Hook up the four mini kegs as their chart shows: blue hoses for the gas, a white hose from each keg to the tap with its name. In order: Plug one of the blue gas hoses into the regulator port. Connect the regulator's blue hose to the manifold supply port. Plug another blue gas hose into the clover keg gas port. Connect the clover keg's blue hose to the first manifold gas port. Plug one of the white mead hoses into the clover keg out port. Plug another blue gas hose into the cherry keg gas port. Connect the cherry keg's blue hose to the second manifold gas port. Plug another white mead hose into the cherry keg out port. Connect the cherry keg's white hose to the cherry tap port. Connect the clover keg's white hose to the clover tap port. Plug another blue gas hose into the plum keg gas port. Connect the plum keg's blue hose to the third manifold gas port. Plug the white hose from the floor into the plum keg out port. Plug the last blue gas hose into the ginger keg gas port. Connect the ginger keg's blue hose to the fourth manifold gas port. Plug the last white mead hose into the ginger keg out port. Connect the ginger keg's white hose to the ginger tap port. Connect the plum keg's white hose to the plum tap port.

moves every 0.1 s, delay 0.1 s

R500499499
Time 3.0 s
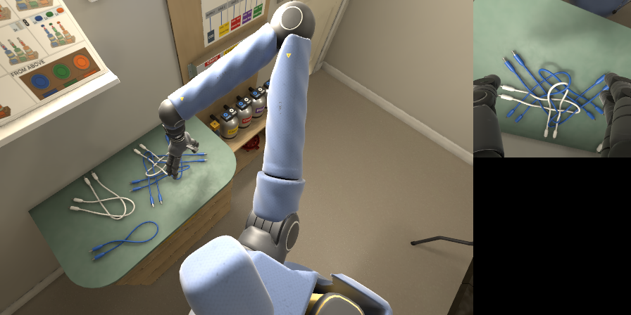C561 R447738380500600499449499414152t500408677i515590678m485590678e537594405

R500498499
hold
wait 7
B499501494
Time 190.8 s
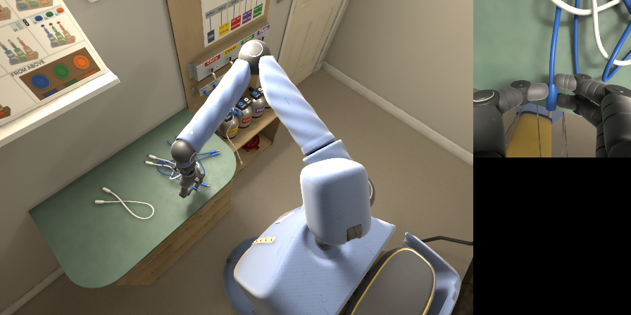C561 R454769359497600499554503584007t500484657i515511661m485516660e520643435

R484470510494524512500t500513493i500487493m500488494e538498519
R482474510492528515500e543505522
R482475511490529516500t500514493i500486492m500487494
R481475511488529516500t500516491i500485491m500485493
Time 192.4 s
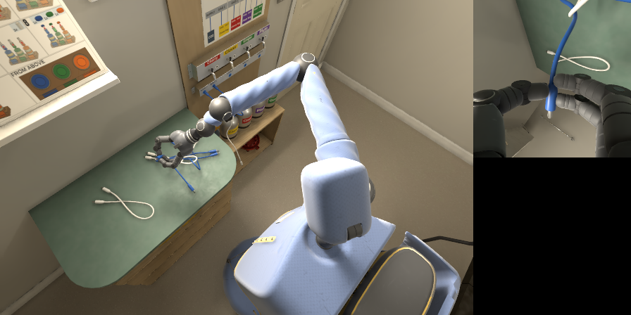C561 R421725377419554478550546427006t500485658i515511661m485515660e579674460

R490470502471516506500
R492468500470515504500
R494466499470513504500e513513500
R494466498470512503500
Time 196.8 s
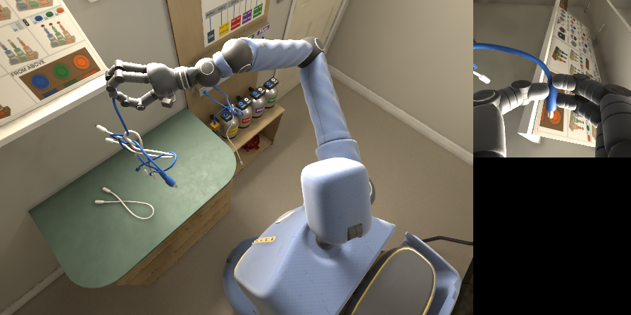C561 R418621367403509476491400498005t500485658i515509660m485516661e575652457

hold
hold
hold
hold
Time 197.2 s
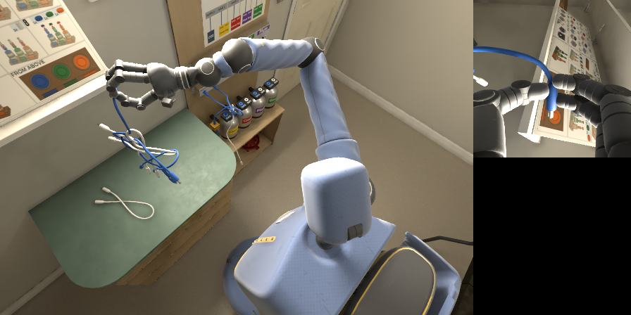C561 R418621367403509476491400498005t500485658i515509660m485515661e575652457

hold
hold
hold
hold
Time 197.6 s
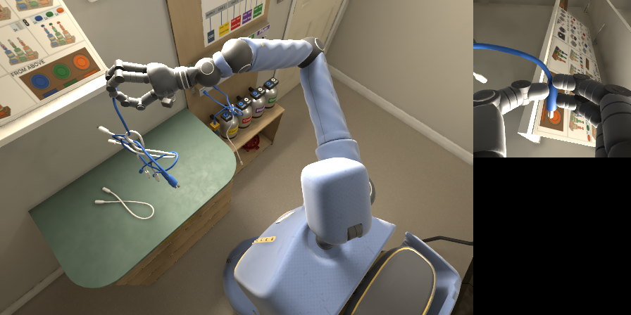C561 R418621367403509476491400498005t500485658i515509660m485516661e575652457

hold
hold
hold
hold
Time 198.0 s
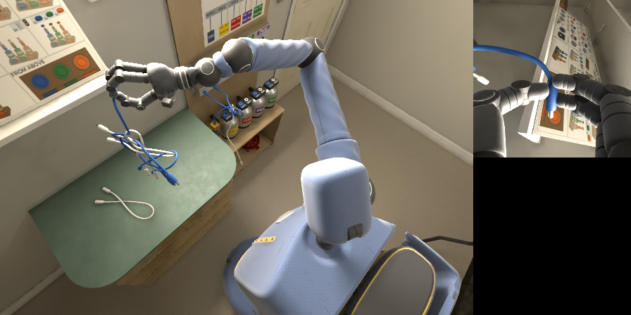C561 R418621367403509476491400498005t500485658i515509660m485516661e575652457

hold
hold
hold
hold
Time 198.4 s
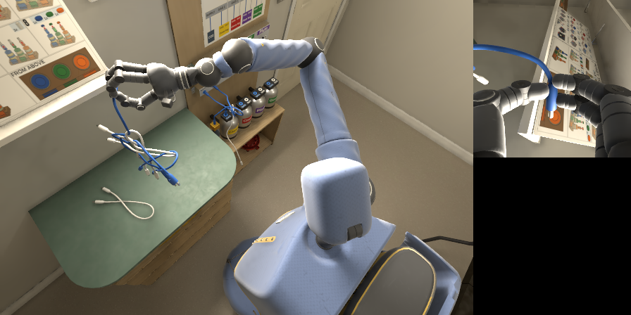C561 R418621367403509476491400498005t500485658i515509660m485516661e575652457

hold
hold
hold
hold
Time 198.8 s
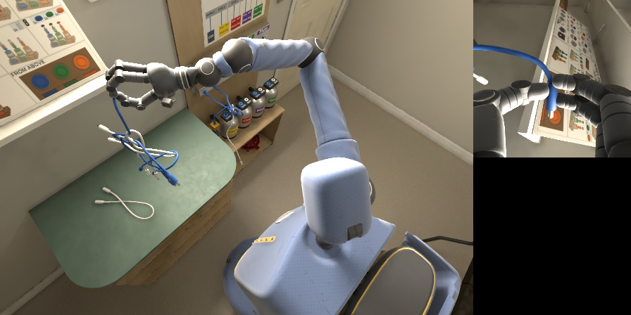C561 R418621367403509476491400498005t500485658i515509660m485516661e575652457

hold
hold
hold
hold
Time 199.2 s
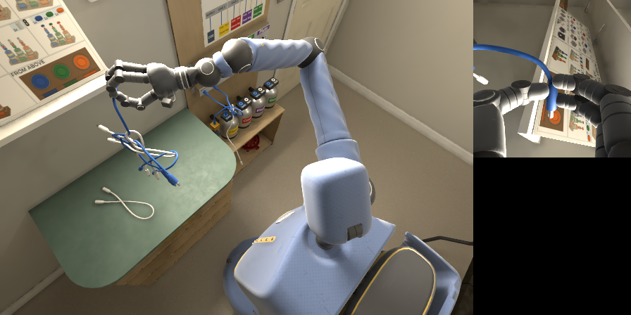C561 R418621367403509476491400498005t500485658i515509660m485516661e575652457

hold
hold
hold
hold
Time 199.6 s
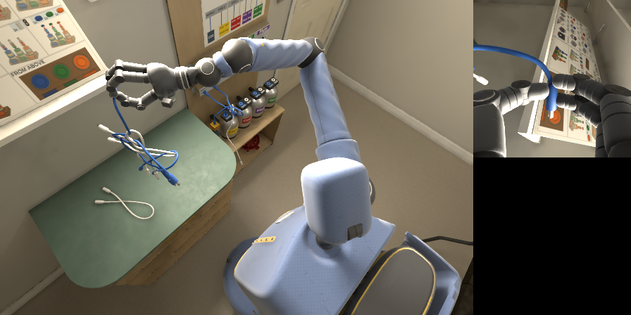C561 R418621367403509476491400498005t500485658i515509660m485516661e575652457

R499499498
hold
hold
hold
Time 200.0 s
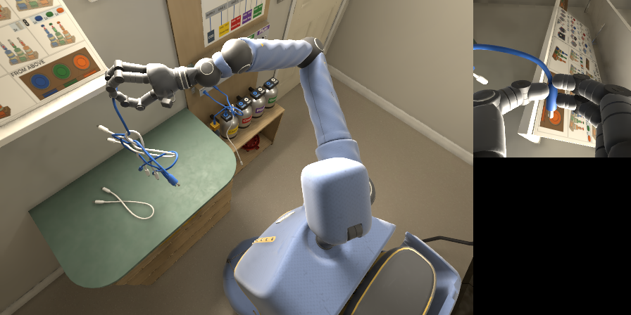C561 R417622367403509476491400498005t500485658i515509660m485516661e575653457

hold
hold
hold
hold
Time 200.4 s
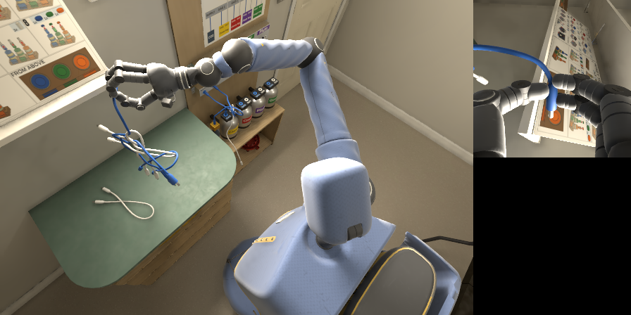C561 R418621367403509476491400498005t500485658i515509660m485516661e575652457

hold
hold
hold
hold
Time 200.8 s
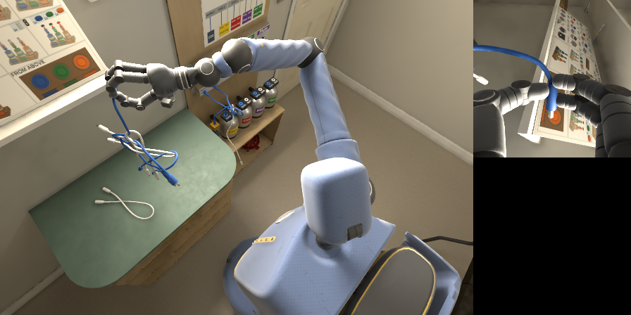C561 R417622367403509476491400498005t500485658i515509660m485516661e575653457

hold
hold
hold
hold
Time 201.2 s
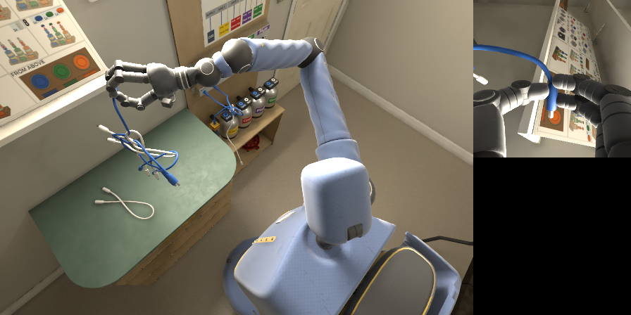C561 R417621367403509476491400498005t500485658i515509660m485516661e575652457

hold
hold
hold
hold
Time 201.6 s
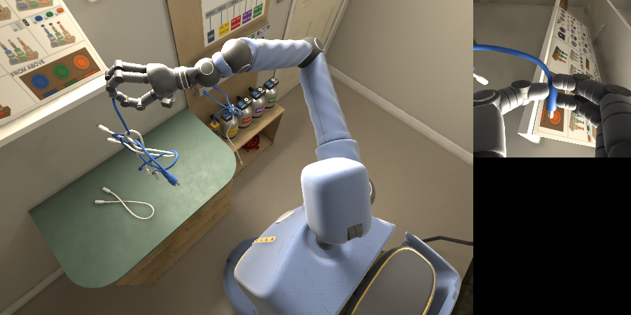C561 R417621367403509476491400498005t500485658i515509660m485516661e575653457

hold
hold
hold
hold
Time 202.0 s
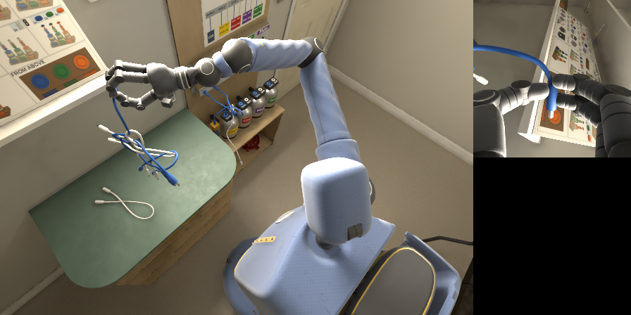C561 R417621367403509476491400498005t500485658i515509660m485516661e575653457

hold
hold
hold
hold
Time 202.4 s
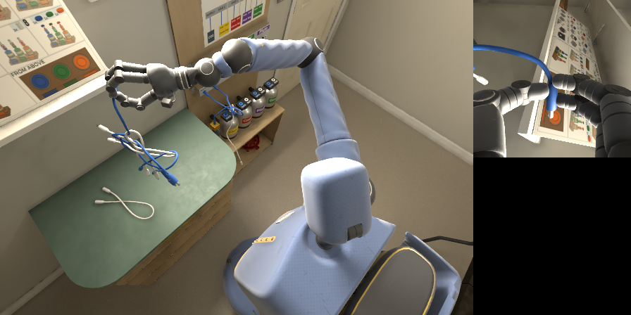C561 R417621367403509476491400498005t500485658i515509660m485516661e575653457

hold
hold
hold
hold
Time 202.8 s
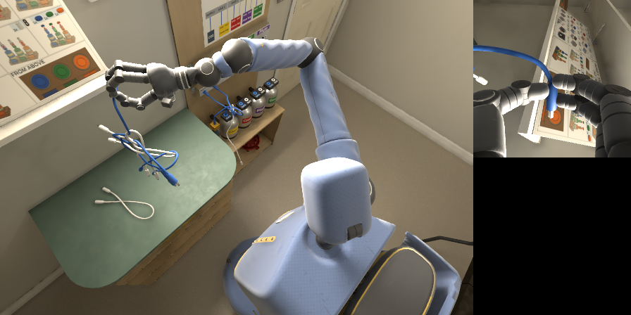C561 R417621367403509476491400498005t500485658i515509660m485516661e575653457

hold
hold
R501501499503500499500
R502503499507501499500
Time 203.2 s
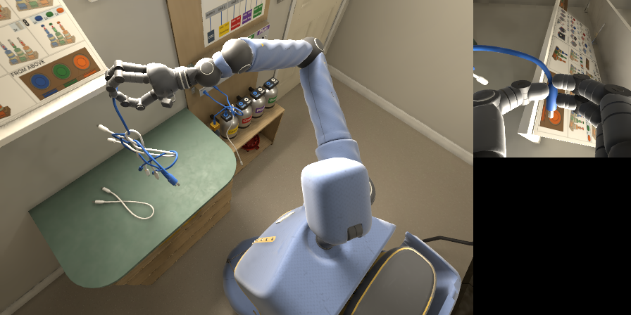C561 R418622368403509476491400496005t500485658i515509660m485516661e575652457

R503507500513502500500
R504511501519503500500
R506515503525504500500
R507518505529505500500e509486498
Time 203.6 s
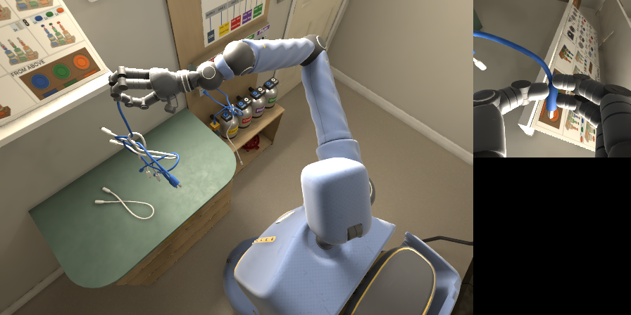C561 R419627369402514483492405471005t500485658i515509660m485516661e577648457

R508519504532505500500e508484497
R507521504533505499500e506484497
R507520504533505498500
R507519505531505497500
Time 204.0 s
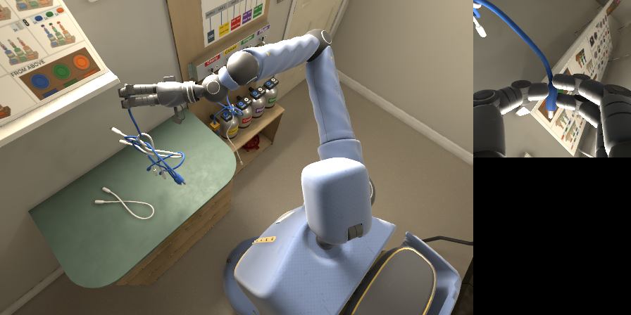C561 R422636372401517497490428432005t500485658i515509660m485515661e578642455

R506517503527505497500
R505514502523504498500
R504509500516503498500
R502509501510502498500
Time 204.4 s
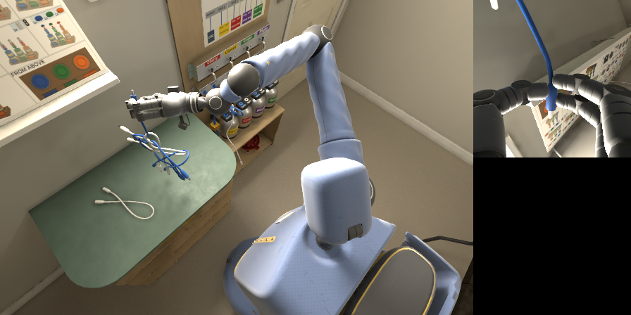C561 R424642374402517507486453413005t500485658i515509660m485515661e577638454

R501526499505501499500e500516504
R500537498e501530508
R500499499e503503501
R500444499e507466491
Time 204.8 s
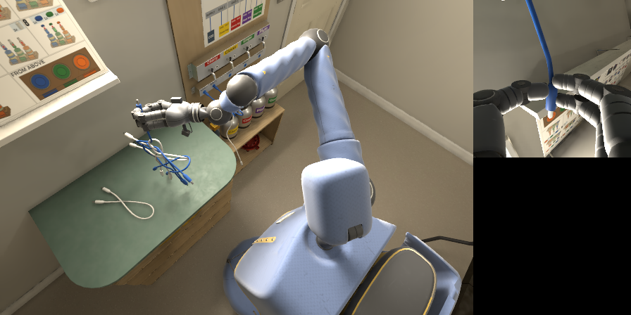C561 R424651375402518509484458410005t500485658i515509660m485515661e575642455

R501428496e508455487
R501488495e504496499
R499553498e500541512
R498546502
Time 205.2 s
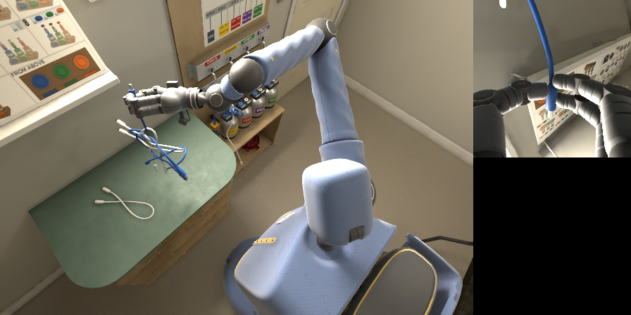C561 R425644374402518509484459410005t500485658i515509660m485515661e576637454

R499478502
R501425496e508456488
R502466492e504480494
R501538494e501529509
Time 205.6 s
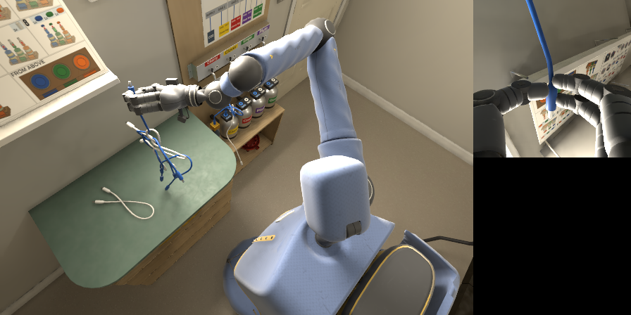C561 R424631375402517509485458410005t500485658i515509660m485515661e577631452

R499555501e499541512
R498493504e505501501
R500432499e508461488
R502457493e506477493
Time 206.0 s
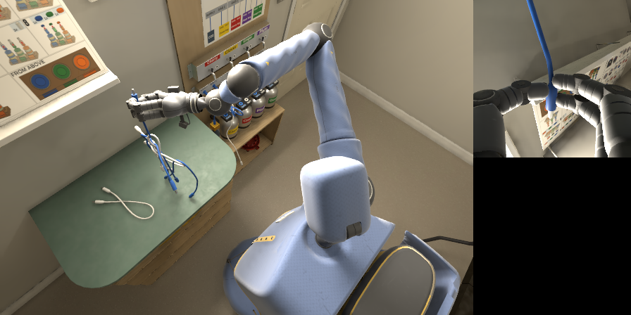C561 R424638376402517509484458411005t500485658i515509660m485515661e576636453

R502530493e502524508
R499557500e499541513
R498499503e504504502
R499434500e507464488
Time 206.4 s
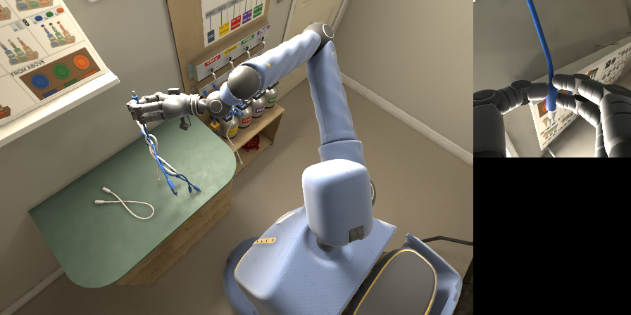C561 R424643375402518509484458411005t500485658i515509660m485515661e576636453

R502456493e506477493
R502532492e501524508
R499552499
R498491504
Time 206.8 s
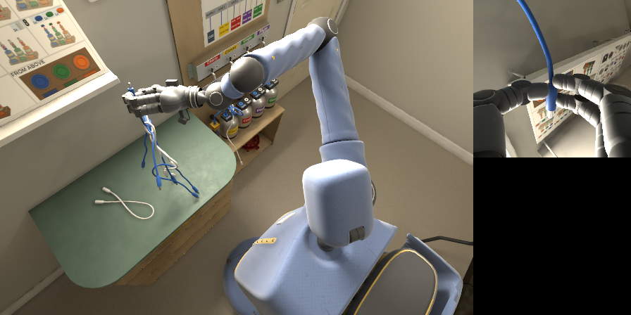C561 R425638374402518509484459410005t500485658i515509660m485515661e577629451

R500430501e508464488
R502443493e507469490
R502491492e504497499
R499515499
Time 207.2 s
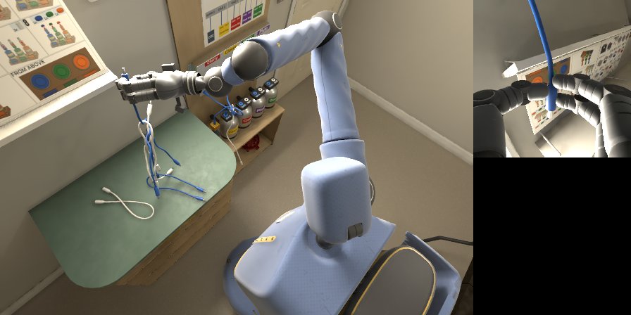C561 R425623373402518509484459410005t500485658i515509660m485515661e577623449

hold
hold
hold
hold
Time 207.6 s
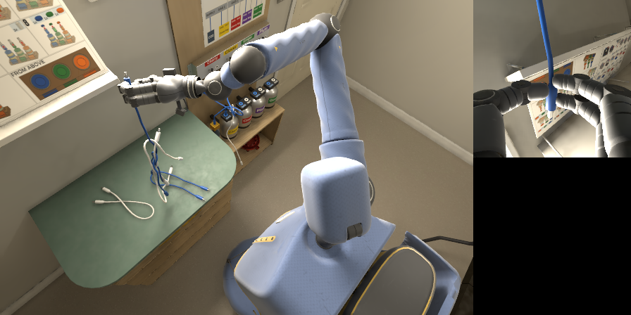C561 R424626375402518509484458411005t500485658i515509660m485515661e578625450

hold
R500499497
R500499497
hold
